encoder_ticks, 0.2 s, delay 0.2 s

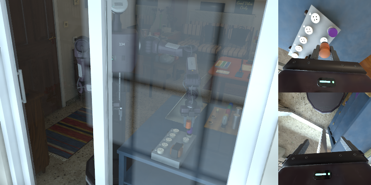R joints -2 2 -32 113 2 -110 30, 373 -43 127, 0 0 -100, 0 100 0, 110. L joints 90 56 -108 73 -73 5 104, 525 414 157, -1 0 -100, 7 100 0, 33. Torso joints 830. Base. Camera 1848 -59 961, -91 12 -40, 11 99 3
2026,2072,1684,3337,2071,792,2391,110,3075,2684,816,2879,1217,2108,3231,33,830,0,0,2048

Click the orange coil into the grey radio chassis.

2025,2073,1684,3337,2071,792,2390,110,3014,2652,815,2835,1274,2102,3228,23,830,0,0,2048
